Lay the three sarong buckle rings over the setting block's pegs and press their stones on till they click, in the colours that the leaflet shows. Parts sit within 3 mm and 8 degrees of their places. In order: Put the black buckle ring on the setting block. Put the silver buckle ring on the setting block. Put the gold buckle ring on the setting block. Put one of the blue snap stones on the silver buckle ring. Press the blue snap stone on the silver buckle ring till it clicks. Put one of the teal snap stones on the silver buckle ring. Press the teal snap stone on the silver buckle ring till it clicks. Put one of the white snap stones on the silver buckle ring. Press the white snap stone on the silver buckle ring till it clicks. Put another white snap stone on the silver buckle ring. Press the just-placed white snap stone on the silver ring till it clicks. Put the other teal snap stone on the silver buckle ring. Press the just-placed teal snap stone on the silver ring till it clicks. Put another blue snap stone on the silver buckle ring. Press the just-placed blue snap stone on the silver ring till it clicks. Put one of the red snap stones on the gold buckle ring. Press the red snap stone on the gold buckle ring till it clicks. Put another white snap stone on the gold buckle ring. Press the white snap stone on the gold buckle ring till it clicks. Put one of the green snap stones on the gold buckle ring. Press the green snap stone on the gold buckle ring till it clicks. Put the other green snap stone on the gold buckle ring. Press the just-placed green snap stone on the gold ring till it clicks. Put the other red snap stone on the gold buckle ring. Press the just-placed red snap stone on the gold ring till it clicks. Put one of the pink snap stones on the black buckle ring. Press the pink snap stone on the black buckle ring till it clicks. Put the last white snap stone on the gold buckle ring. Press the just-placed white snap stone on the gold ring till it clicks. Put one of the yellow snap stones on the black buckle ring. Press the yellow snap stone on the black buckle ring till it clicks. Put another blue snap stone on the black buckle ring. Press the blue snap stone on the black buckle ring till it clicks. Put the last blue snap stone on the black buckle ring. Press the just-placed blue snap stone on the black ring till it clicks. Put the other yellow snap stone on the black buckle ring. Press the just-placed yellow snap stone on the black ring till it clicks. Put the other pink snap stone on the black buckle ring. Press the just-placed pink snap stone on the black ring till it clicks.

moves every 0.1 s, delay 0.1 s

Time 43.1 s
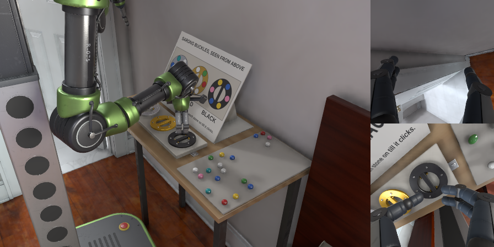C533 R498669502500600501511501401029t500477630i512523631m488523631e435614427 L424622704509566575516573434126t500575645i512426647m488426647e408602593

R532500444499494500500t500502499i500498499m500497499
R533500444499494500500t500502500i500497500m500497500
R533500444499493500500t500502499i500498499m500499499
R533500444499493499500t500501500i500498500m500498500
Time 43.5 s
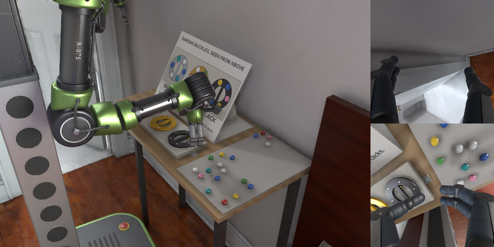C533 R508669484500600501518501402024t500479629i512520631m488520630e431614434 L424622704509566575516573434126t500575645i512426647m488426647e408602593

R532502445499494500500t500502499
R531507446499495500500t500499500i500500501m500500501
R529513450t500502500i500499500m500499500
R522521460498498500500t500500501
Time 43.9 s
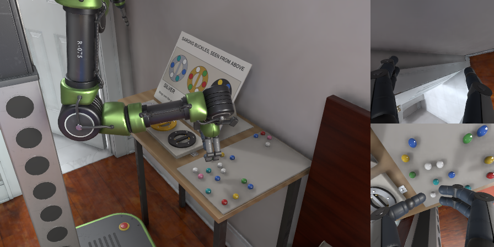C533 R520672465500600502524502403022t500480629i512520631m488519631e437616442 L424622704508566575516573434126t500575645i512426647m488426647e408602593

R515526472
R508524485
R504518492
R501511497
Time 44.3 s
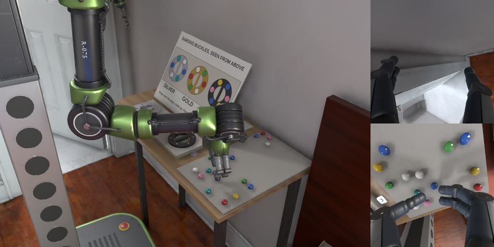C533 R523679460500600500525500403022t500480630i512519630m488519630e441617443 L424622704508566575516573434126t500575645i512426647m488426647e408602593

R500507498
R500503499
hold
hold
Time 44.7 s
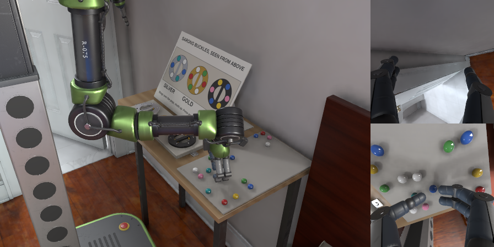C533 R523680460500600500525500403022t500480630i512519630m488519630e441617443 L424622704508566575516573434126t500575645i512426647m488426647e408602593

hold
R500504499
R500509499
R500513499
R500513499t500504500i500496500m500496500
R500511499t500505500i500495500m500495500
